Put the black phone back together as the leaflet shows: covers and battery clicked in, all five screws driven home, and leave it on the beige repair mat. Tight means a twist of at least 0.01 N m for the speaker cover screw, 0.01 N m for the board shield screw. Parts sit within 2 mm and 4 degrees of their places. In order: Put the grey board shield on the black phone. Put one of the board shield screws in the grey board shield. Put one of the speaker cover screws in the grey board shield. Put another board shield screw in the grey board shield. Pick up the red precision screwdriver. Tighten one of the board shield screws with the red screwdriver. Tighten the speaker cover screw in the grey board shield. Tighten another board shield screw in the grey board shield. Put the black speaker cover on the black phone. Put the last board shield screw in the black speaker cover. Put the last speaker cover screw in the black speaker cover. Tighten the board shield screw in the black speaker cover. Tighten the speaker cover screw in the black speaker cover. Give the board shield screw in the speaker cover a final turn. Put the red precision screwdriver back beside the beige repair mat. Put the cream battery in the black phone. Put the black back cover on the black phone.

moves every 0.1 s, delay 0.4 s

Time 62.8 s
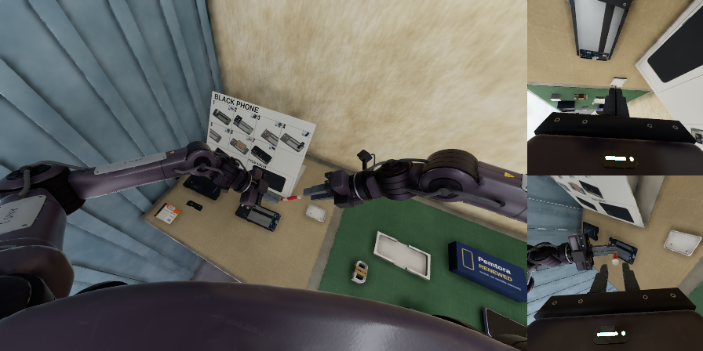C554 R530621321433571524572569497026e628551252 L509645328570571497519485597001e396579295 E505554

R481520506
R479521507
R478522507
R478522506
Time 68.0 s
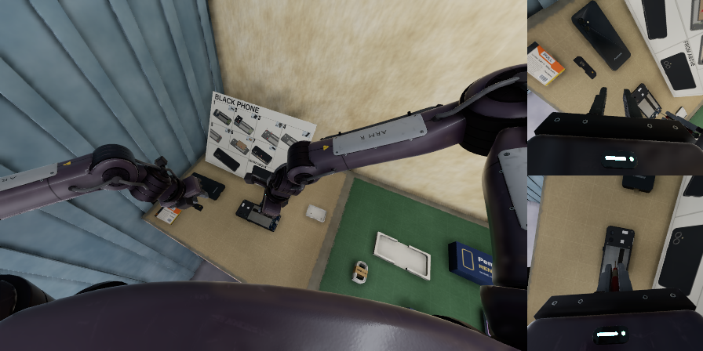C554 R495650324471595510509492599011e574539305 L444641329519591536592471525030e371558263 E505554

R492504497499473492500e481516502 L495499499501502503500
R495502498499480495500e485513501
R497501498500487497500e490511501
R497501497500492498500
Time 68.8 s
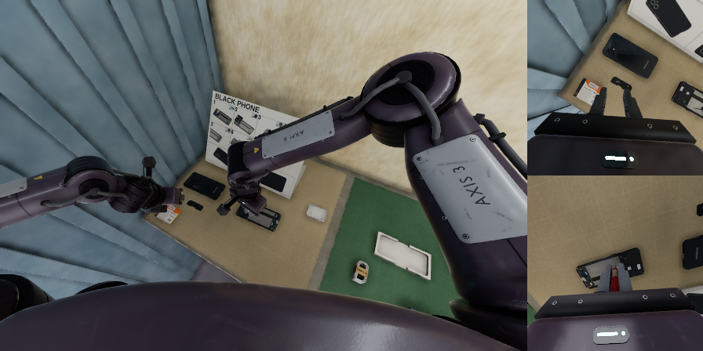C554 R486655322499600500420499560011e545540306 L426641329500589545600499500030e369555253 E505554

L501499499500500501500
hold
L501499499
hold
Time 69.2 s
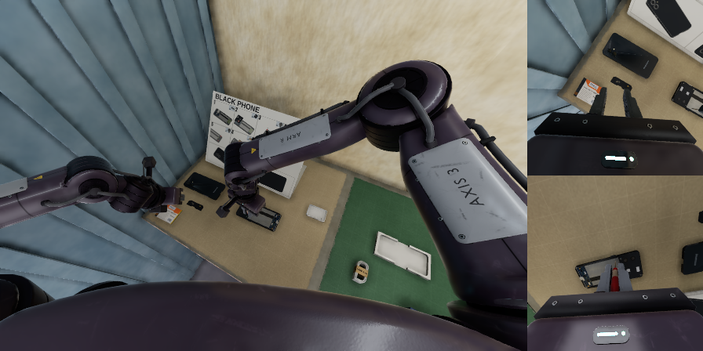C554 R485655321500600500418500557011e544541307 L426641329501589545600499500030e369555253 E505554

hold
hold
hold
R502499499 L502499499
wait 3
R496501502
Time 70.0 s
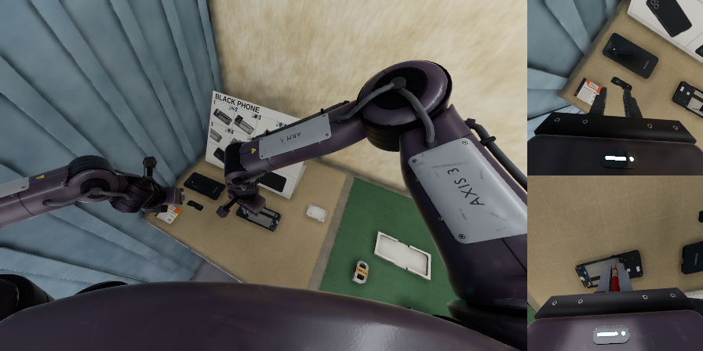C554 R485655322500600500418500557011e544541307 L426641329500589545600500500030e369555253 E505554

R492502504
R494502503
R498502501
hold
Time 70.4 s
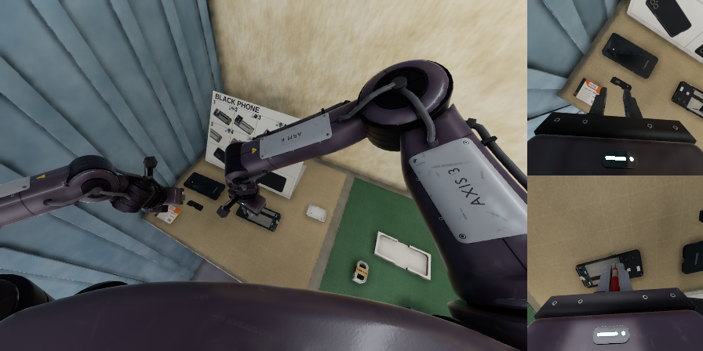C554 R485655322500600500418500557011e544541307 L426641329500589545600500500030e369555254 E505554

R501500499e501506501
R501500499e500508501
Re501507501
L501499499
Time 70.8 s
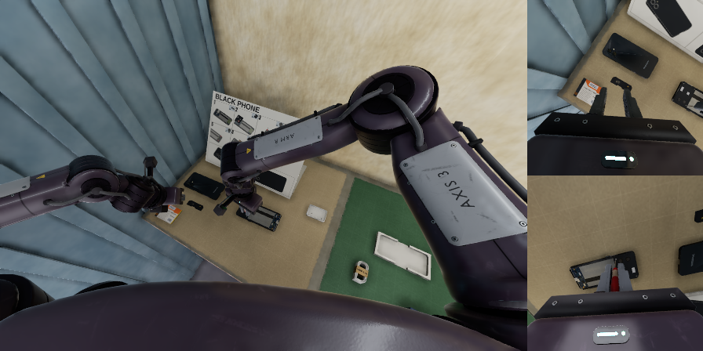C554 R483657323500600500418500557011e542543307 L426641329500589545600500500030e370555254 E505554

hold
hold
hold
hold
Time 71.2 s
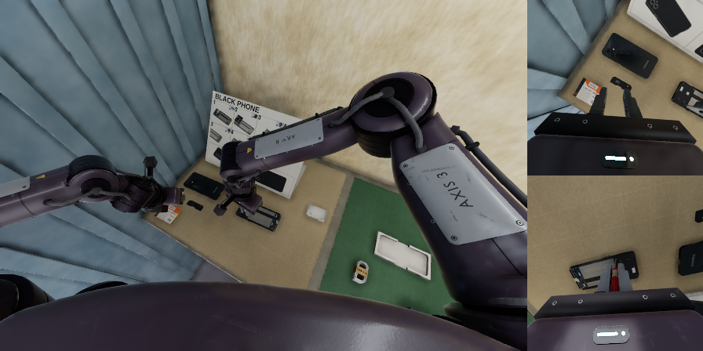C554 R483657323500600500418500557011e543545307 L426641329500589545600500500030e369555254 E505554

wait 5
R501503499
R501507499500504500500
R501505498500523500500
R501505498500543500500
R501505498499552500500
R502505498499554500500
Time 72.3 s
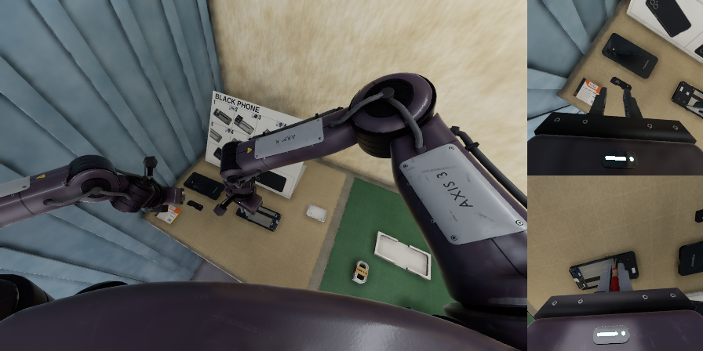C554 R483657323500600500418500557011e543545307 L427641329500589545600500500030e369555254 E505554

R502505498500554500500
R502505497500554500500
R501505498500554500500
R501505498500554500500
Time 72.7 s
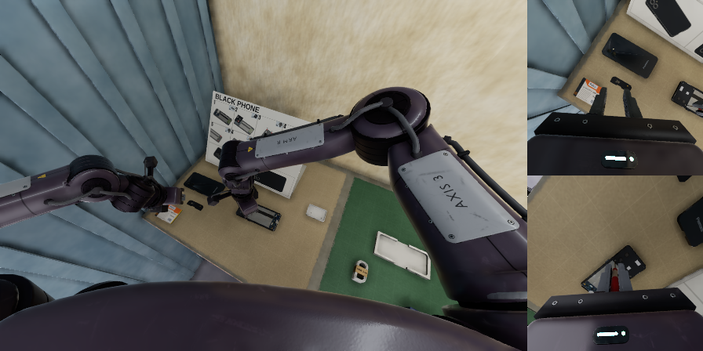C554 R482658324500600500459500591011e545551308 L426641329500589545600500500030e369556255 E505554

R501505498500554500500
R501505498500555501500e501512499
R501505498500555501500e501507499
R501505498499554500500e498504499
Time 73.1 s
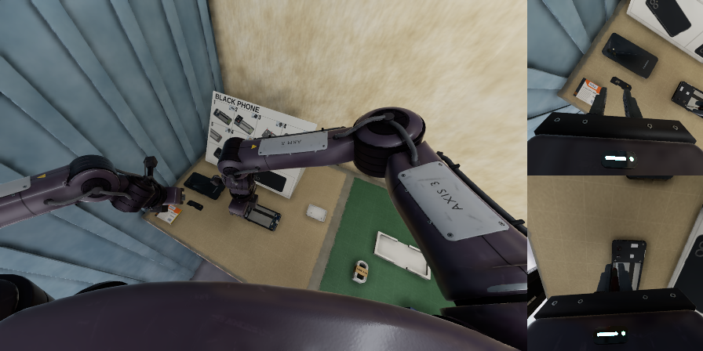C554 R482657323500600500530500595011e548559308 L426641329500589545600500500030e369556254 E505554

R501505498499554500500e497504499
R501505499500554500500e498504499
R501505499500554500500e498502499
R501505499499554500500e498503499
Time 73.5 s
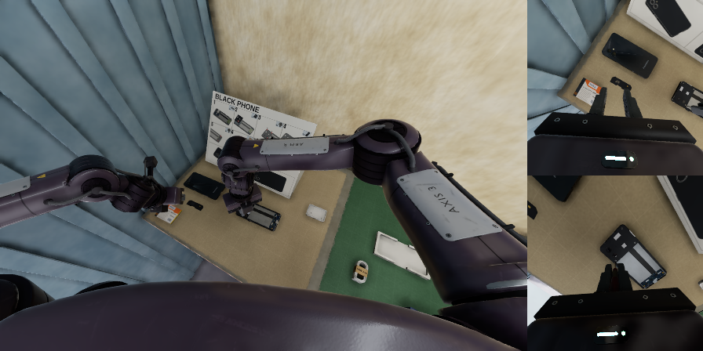C554 R482658323500600501595500533011e550563308 L426641329500589545600500500030e369556254 E505554

R501505499499554500500e499502499
R502505499500555500500e497502500
R502505499500554500500e500502499
R502505499500554500500e500502499
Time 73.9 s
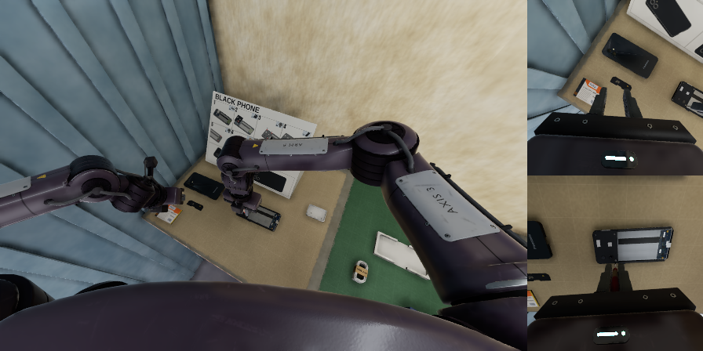C554 R482658324500600501588500453011e549564308 L426642329500589545600500500030e369556254 E505554

R502505499500554500500e499504499
R502505498500554500500e500506499
R502505498500555501500e499505500
R502505499500554501500e499502500
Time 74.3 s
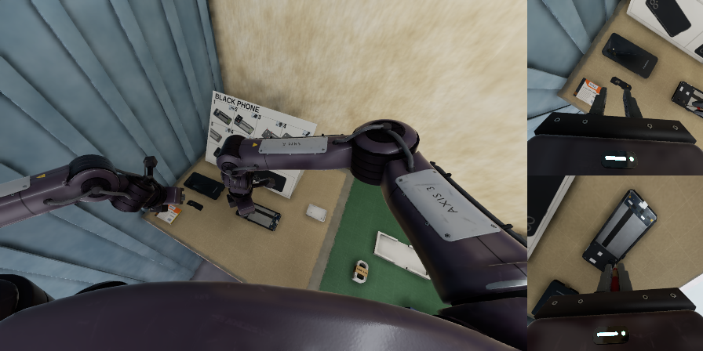C554 R482657324500600500535500406011e549563308 L426641329500589545600500500030e369555254 E505554

R502505498499554500500e499505499
R502505498499551500500
R502505498500531500500
R502505498500511500500
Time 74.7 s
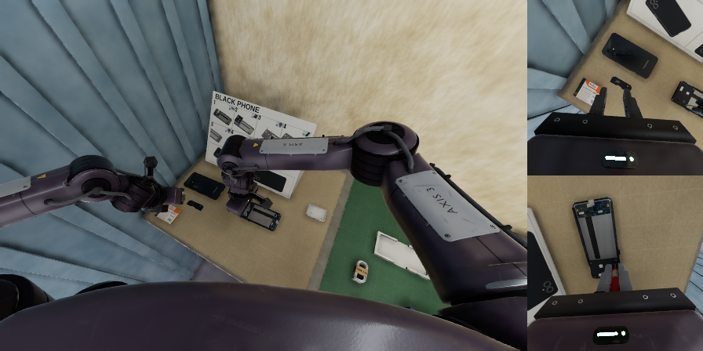C554 R482658324500600501445501416011e549564308 L426641329500589545600500500030e369556254 E505554

hold
hold
R502501498
R502498499500496500500
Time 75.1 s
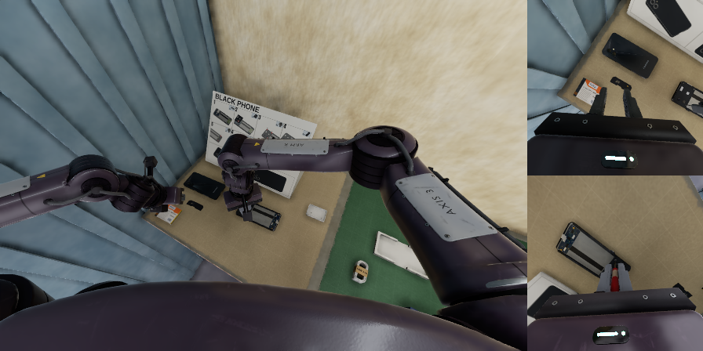C554 R482657324500600500405500468011e550566308 L426641329500589545600500500030e369556254 E505554

R501497499500477500500e495482502
R501497499500457500500
R500498498500448500500e492481501
R500499498500447500500
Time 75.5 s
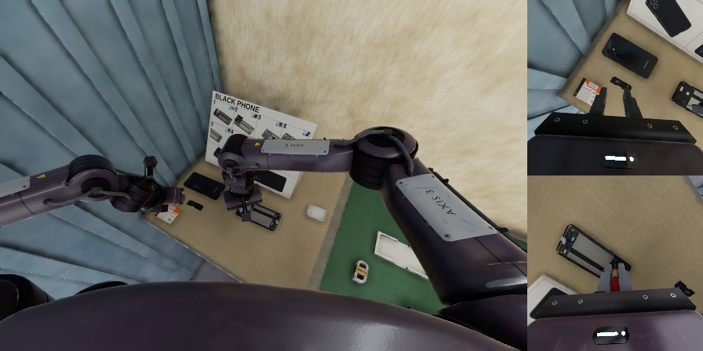C554 R482657324500600500405500470011e550566308 L426641329500589545600500500030e369555254 E505554

R500499499500447500500
R500499499500447500500
R501499499500446500500
R501500498500446500500
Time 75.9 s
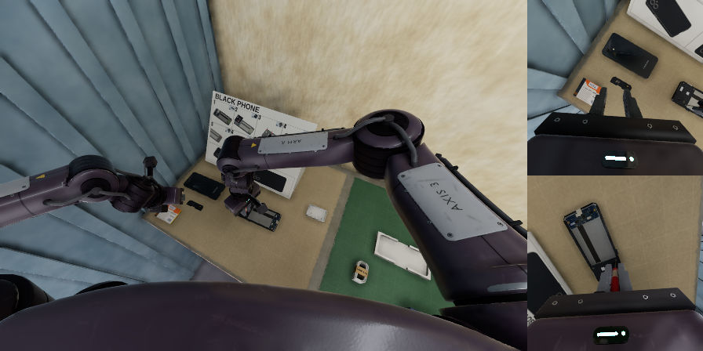C554 R482657324500600500435500424011e548559308 L426641329500589545600500500030e369555254 E505554

R500500498500447500500e490482498
R500499498500447500500
R501499498500447500500e496493499
R501499498500447501500e500500500
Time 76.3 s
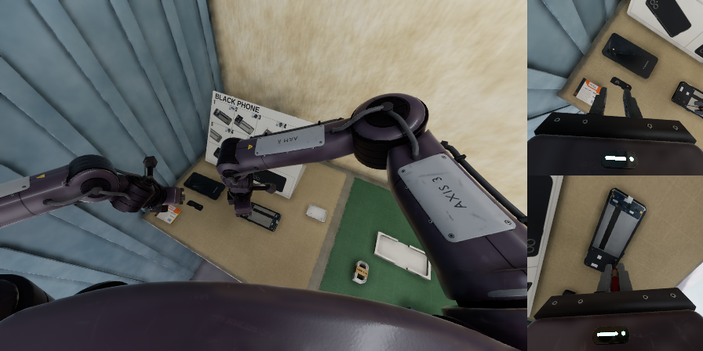C554 R482657324500600500511500401011e546552308 L427641329500589545600500500030e369555254 E505554

R502499499500447501500e500501500
R502499498500446500500e499501500
R502500498501446500500e499502500
R501500498501446500500e499501500
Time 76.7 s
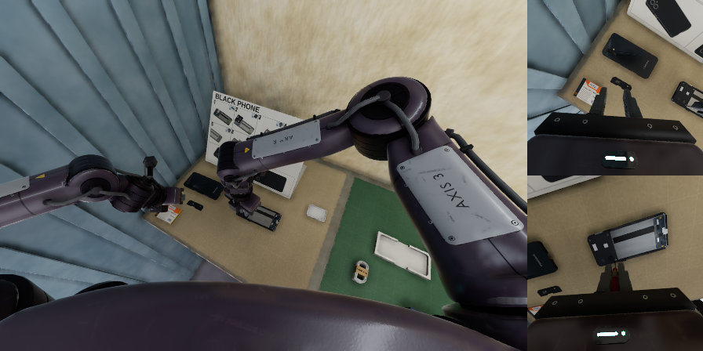C554 R482657323500600500586500449011e542546307 L427641329500589545600500500030e370555254 E505554

R501499498500447500500e499501500
R502499499500447500500e499503500
R502500499500446500500e499502500
R502499499500446500500e500499500
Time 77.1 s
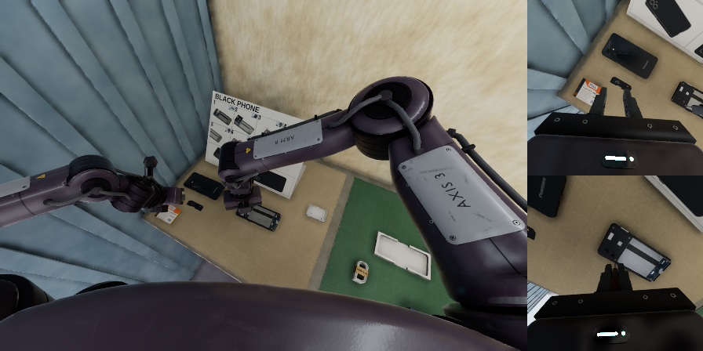C554 R482657323500600500598500520011e543546307 L427641329500589545600500500030e369555254 E505554

R502499499500447500500e500499500
R502499499500447500500e499502500
R501499500500446500500e499502500
R501499500500446500500e499501500
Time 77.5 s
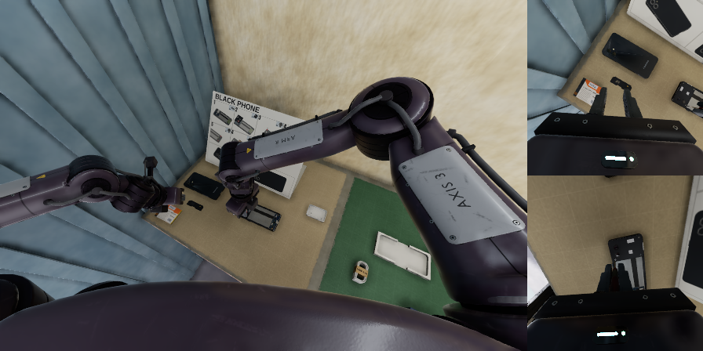C554 R482657323500600500543500590011e543546307 L427641329500589545600500500030e369555254 E505554

R501500500500447500500e499500500
R501500500500450500500
R501500499500469500500
hold
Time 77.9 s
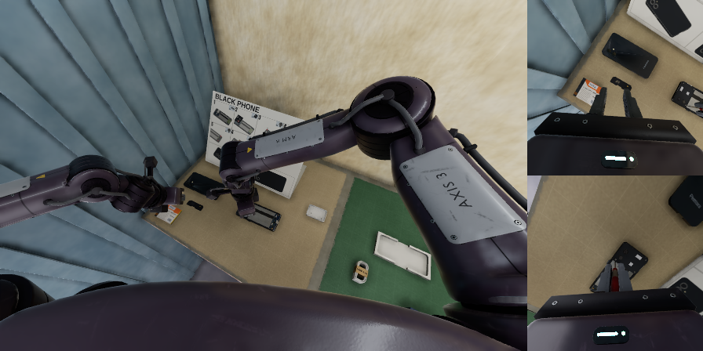C554 R483657323500600500472500596011e543546307 L427641329500589545600500500030e369555254 E505554

hold
R501500499
hold
hold
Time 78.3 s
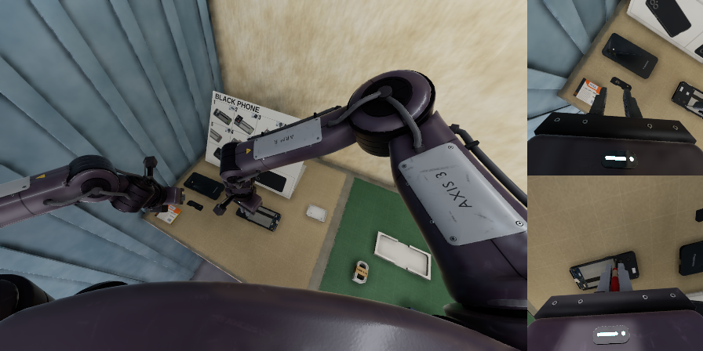C554 R483657323500600500418500557011e542544307 L427641329500589545600500500030e369555254 E505554

R501499499
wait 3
R500500499
R500503499
R501505498500503500500
R501504498500522500500
R501504498500543500500
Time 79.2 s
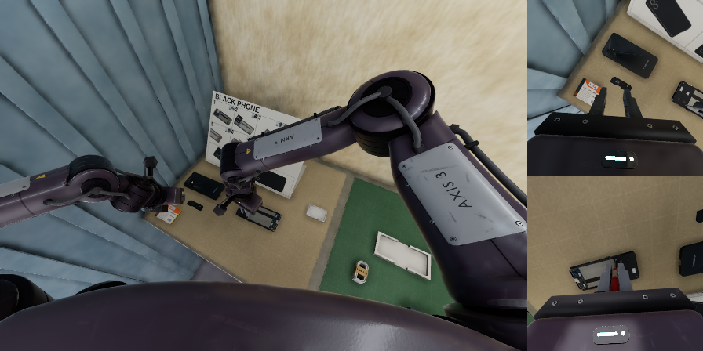C554 R483657323500600500418500557011e542544307 L427641329500589545600500500030e369555254 E505554

R501505498500552500500
R501504498500554500500
R501504498500555501500
R501504498500555501500
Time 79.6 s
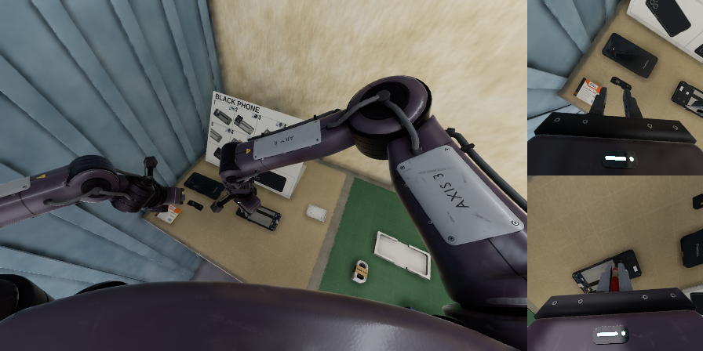C554 R482658324500600500434500575011e542546308 L427641329500589545600500500030e369556255 E505554

R501504498500554500500
R501504498499554500500
R501504498499554500500
R501504498500554500500
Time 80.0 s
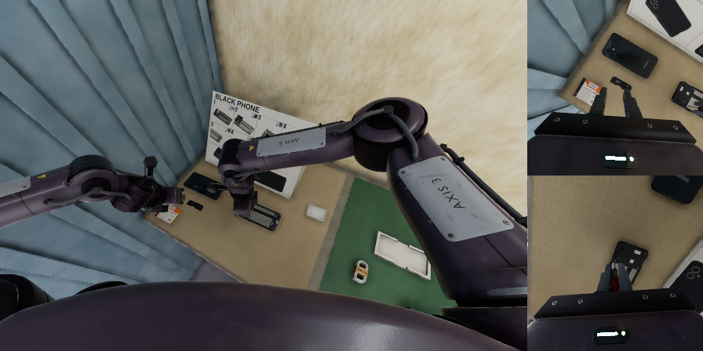C554 R482658324500600500510500599011e546554308 L426641329500589545600500500030e369556254 E505554

R501504498500554500500e502510498
R501504498500555500500e499504499
R501504498500554500500e497501500
R501504498500554500500e497501500
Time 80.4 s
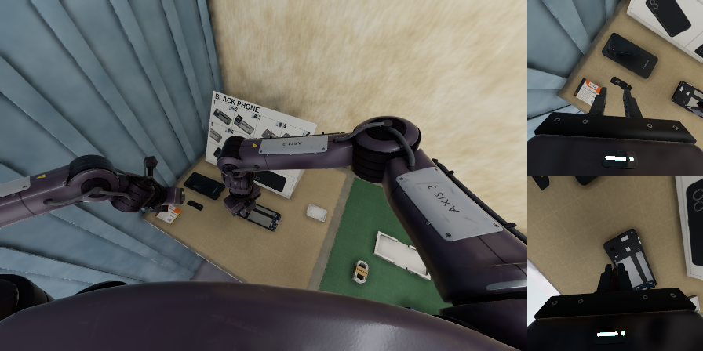C554 R482658323500600500580500560011e549562308 L426641329500589545600500500030e369555254 E505554

R501504499500554500500e498504499
R501504499500554500500e498503499
R501504499500554501500e497503500
R501504499500554501500e498502500
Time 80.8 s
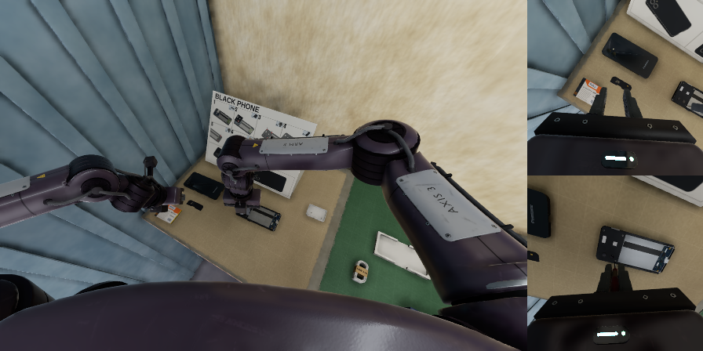C554 R482657324500600501600500492011e549563308 L426641329500589545600500500030e369556254 E505554

R501504499500554500500e499501499
R501504499500555500500e498504499
R501504499500555500500e499502499
R502504499500554501500e499502500
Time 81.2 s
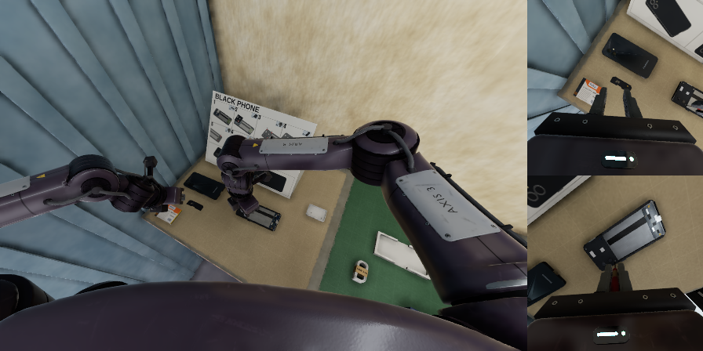C554 R482657324500600501554500416011e549563308 L426641329500589545600500500030e369555254 E505554

R502504498500554501500e500502500
R502504498500554500500e500502499
R502504498499554500500e499505499
R501504498499551500500e501509498
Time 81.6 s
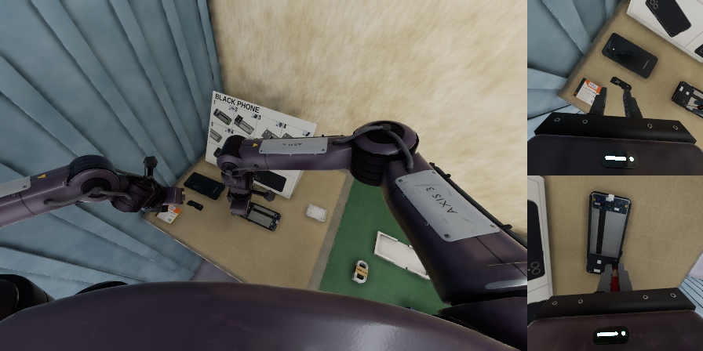C554 R482658324500600500474500404011e549564308 L426641329500589545600500500030e369556254 E505554

R501504498500532500500
hold
hold
hold
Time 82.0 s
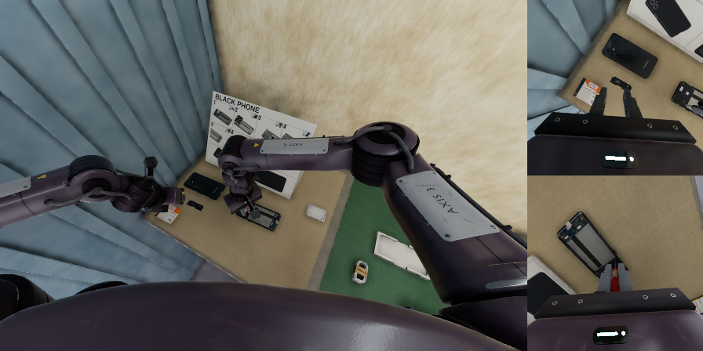C554 R482658324500600500417500445011e550564308 L426642329500589545600500500030e369556254 E505554

R501500498
R501497498500497500500
R501497499500477500500
R501497499500457500500
R500498498500448500500e495484501
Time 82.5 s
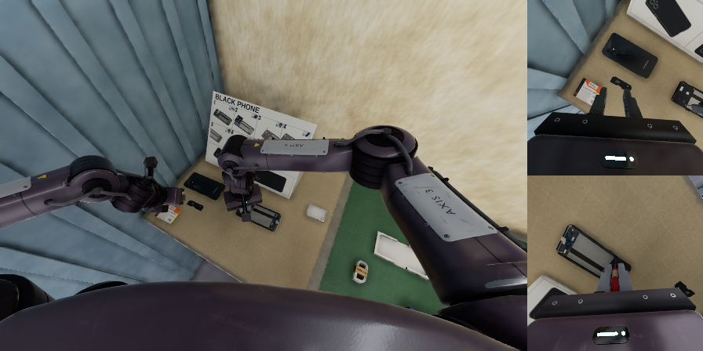C554 R482658324500600500405500470011e550566308 L426642329500589545600500500030e369556254 E505554

R500499498500447500500
R501499499500447500500
R501499499500446500500e492483500
R501500499500446500500
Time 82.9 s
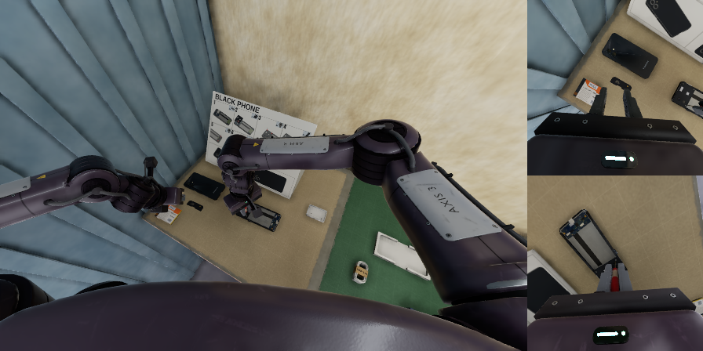C554 R482657323500600500427500432011e550563308 L426641329500589545600500500030e369555254 E505554

R500499499500447500500
R500499498500447500500e489482498
R501499498500447500500
R501499499500447501500e493489498
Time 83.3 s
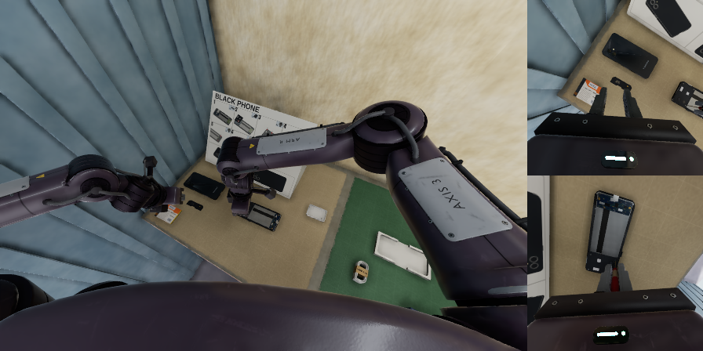C554 R482657323500600500491500400011e547555308 L426641329500589545600500500030e369555254 E505554

R501499499500446501500e499498500
R501500498500446500500e499500500
R501500498500447500500e499501500
R501499498500447500500e499501500
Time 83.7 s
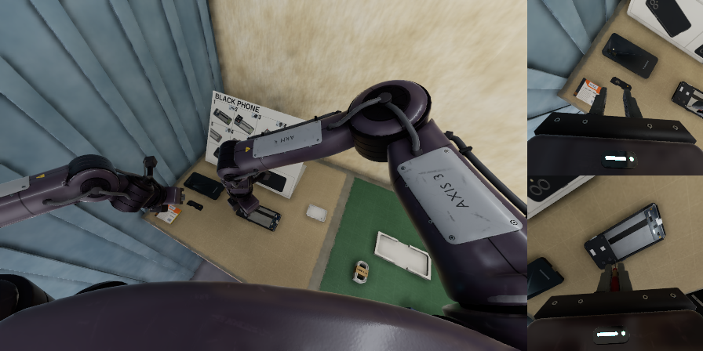C554 R482657323500600500574500433011e543547307 L427641329500589545600500500030e370555254 E505554

R501499499501446500500e499499500
R501500498501446500500e497497499
R502499498500447500500e500501500
R502499499500447500500e500501500
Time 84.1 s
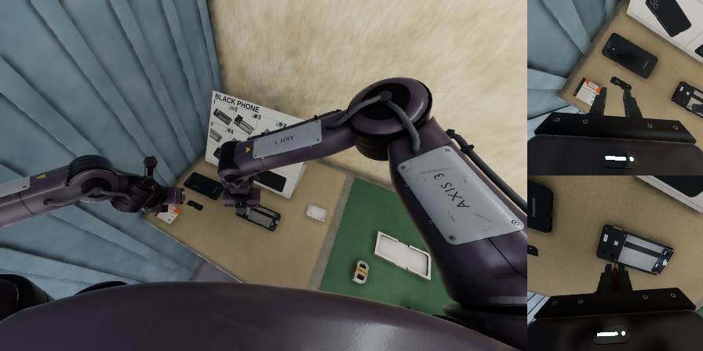C554 R482657323500600500600500499011e543546307 L427641329500589545600500500030e369555254 E505554

R502499500500447500500e499500500
R501499499500446500500e499500500
R501499500500447500500e499501500
R502500499500447500500e499504500
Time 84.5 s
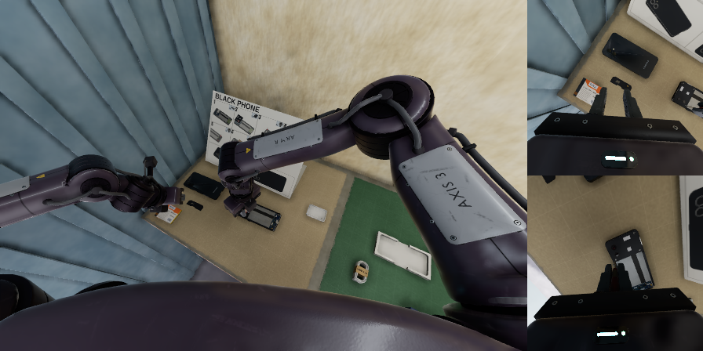C554 R482657323500600500561500579011e543546307 L427641329500589545600500500030e370556254 E505554

R501499499500446500500e502505501
R501499499500446500500
R501500499500450500500e493492498
R501500499500469500500
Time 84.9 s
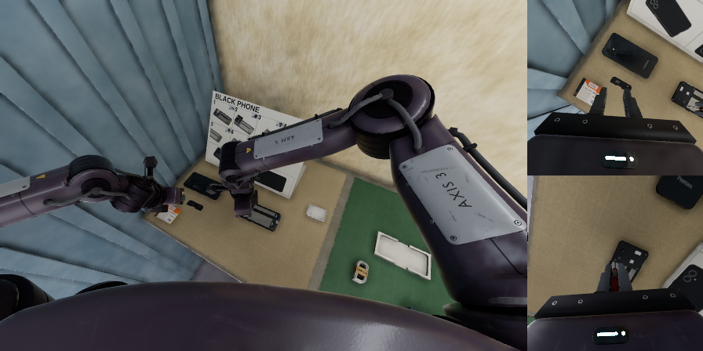C554 R482657323500600500483500599011e543545307 L427641329500589545600500500030e369555254 E505554

R501500499500490500500
hold
hold
hold
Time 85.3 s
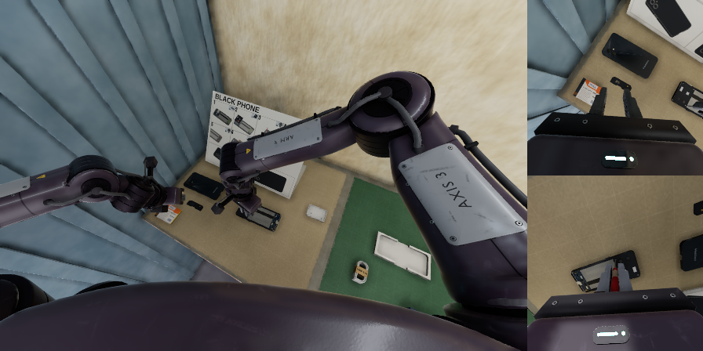C554 R482657323500600500420500560011e542544307 L427641329500589545600500500030e369555254 E505554

R501503499
R500506499500504500500
R500504498500523500500
R501504498500543500500
R501504498500552500500
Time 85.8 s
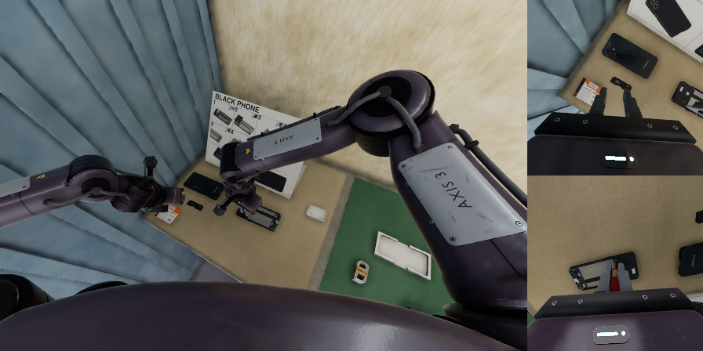C554 R483657323500600500418500557011e542544307 L427641329500589545600500500030e369555254 E505554

R501504498500554501500
R501504498500554501500
R501504498500555500500
R501504498500555500500
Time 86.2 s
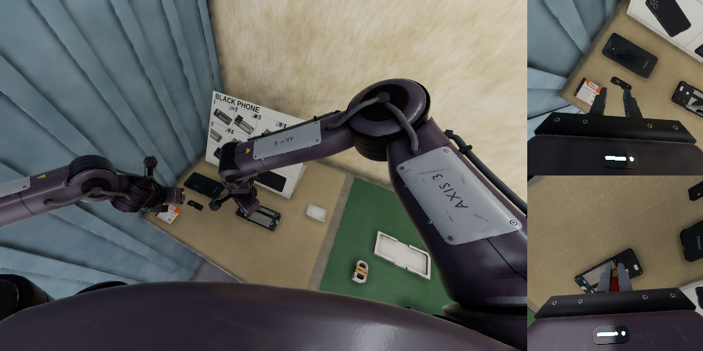C554 R482658324500600500434500575011e543548308 L426641329500589545600500500030e369556255 E505554

R501504498499554501500
R501504498499554501500
R501504498500554500500
R501504498500554500500e498508499
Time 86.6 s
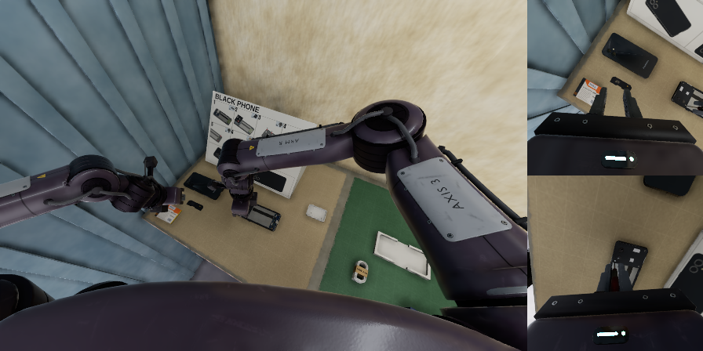C554 R482658324500600501520499598011e547556308 L426641329500589545600500500030e369556254 E505554

R501504498500554500500e499503499
R501504498500554500500e499504499
R501504499499555500500e498502499
R501504499499555501500e497503500
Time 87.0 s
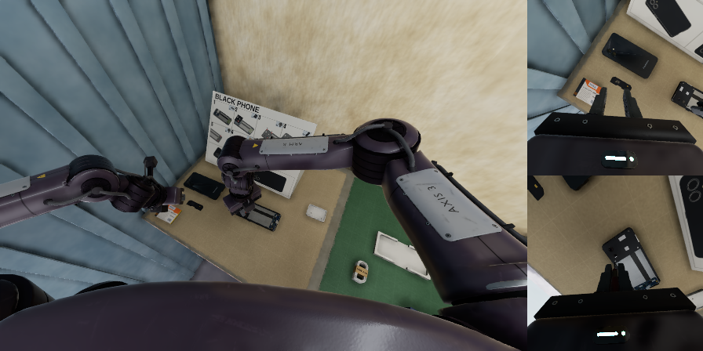C554 R482658324500600500580500560011e549563308 L426641329500589545600500500030e369555254 E505554

R501504499500554500500e497501500
R501504498500554500500e499504499
R501504498500554500500e499503499
R501504499500554500500e499504499
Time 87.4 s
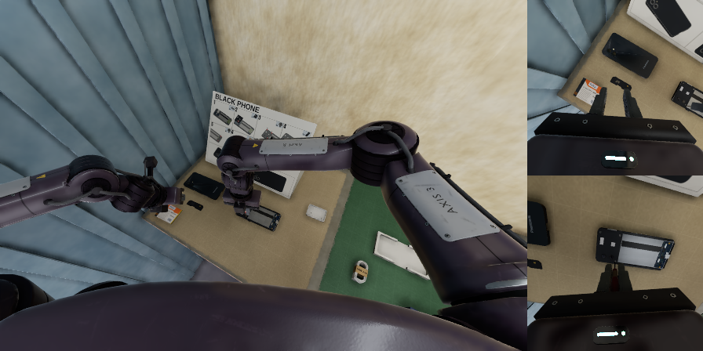C554 R482658324500600500596500472011e549564308 L426641329500589545600500500030e369556254 E505554

R501504499500554500500e500504499
R501504499500555501500e499502500
R501504498500554500500e500503499
R502504498500554500500e497502500
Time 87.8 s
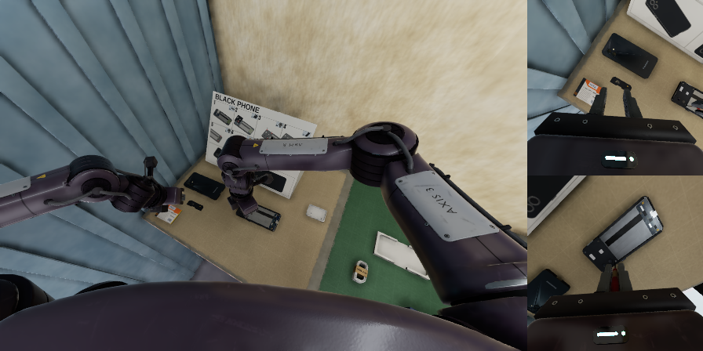C554 R482658324500600500544500410011e549564308 L426642329500589545600500500030e369556254 E505554

R502504498500555500500e498501500
R501504498500554501500e499503500
R501504498500550501500e501508499
R501504498500531500500
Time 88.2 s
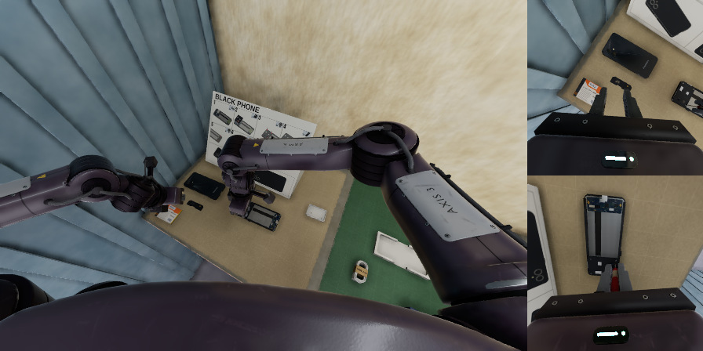C554 R482658324500600500464500407011e549564308 L426641329500589545600500500030e369556254 E505554

R501504498500511500500
hold
hold
R501500498
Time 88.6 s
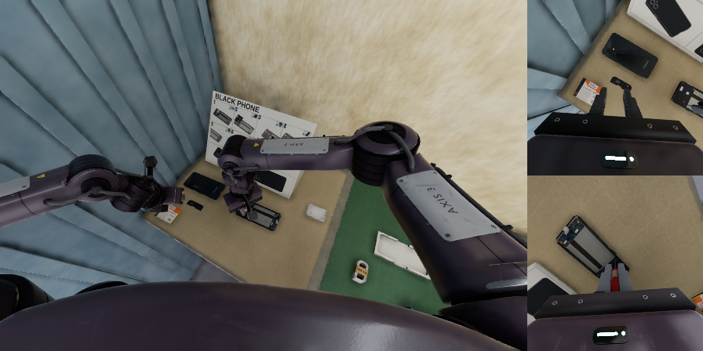C554 R482658324500600500408500461011e550564308 L426641329500589545600500500030e369556254 E505554

R501497498500497500500
R501497499500478500500
R501497499500457500500
R501498499500448500500e495483501
